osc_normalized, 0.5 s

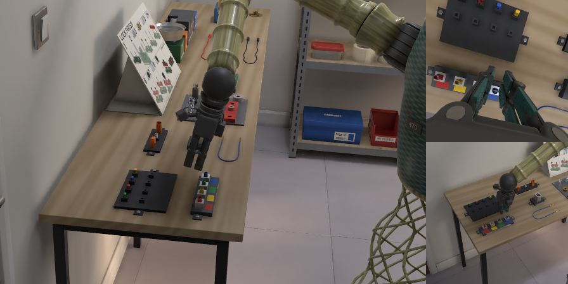R 686 -268 78, 20 -11 -97, -48 -88 0, 20. Base. Camera 1312 1313 962, -35 -83 -44, -93 37 5

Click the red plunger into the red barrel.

[0.619, -0.038, -0.005, 0.073, 0.145, -0.001, 0.64, 0.000, 0.000, 0.000]
